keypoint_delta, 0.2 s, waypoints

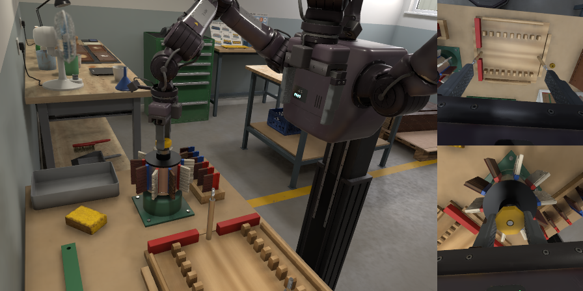R -118 388 820, 0 100 0, 17 0 98, 40. L 183 186 599, 0 100 0, 46 0 -89, 110. Base. Camera 609, 4 43 90, 100 -9 0

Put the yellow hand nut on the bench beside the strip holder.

R501499500515499540483500462 L501500500499499501499499501 B500500500
